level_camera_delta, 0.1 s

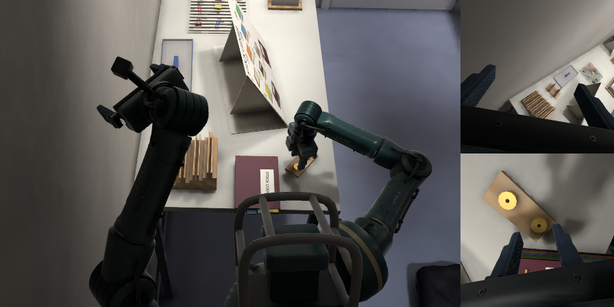R 223 1274 911, -1 100 1, 29 1 -96, 42. L -166 680 633, -51 52 68, 72 -17 67, 110. Base. Camera 1331, 1 81 59, 100 -1 0

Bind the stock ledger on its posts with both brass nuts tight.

R502519498500500500500 L500500500
